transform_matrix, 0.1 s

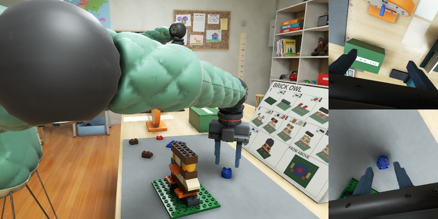R 784 -345 59, 0 0 -100, 82 -58 0, 45. L 824 251 295, 0 0 -100, 0 100 0, 110. Camera 446 -894 358, 25 94 -22, 97 -26 -1
right matrix: 0.578 0.816 -0.002 0.784 0.816 -0.578 0.002 -0.345 0.000 -0.003 -1.000 0.059; gripper: 0.045
left matrix: -1.000 0.000 -0.001 0.824 0.000 1.000 0.002 0.251 0.001 0.002 -1.000 0.295; gripper: 0.110

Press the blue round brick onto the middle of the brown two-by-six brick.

right matrix: 0.579 0.816 -0.002 0.785 0.816 -0.579 0.001 -0.345 0.000 -0.003 -1.000 0.054
left matrix: -1.000 -0.001 -0.001 0.824 -0.001 1.000 0.002 0.251 0.001 0.002 -1.000 0.295
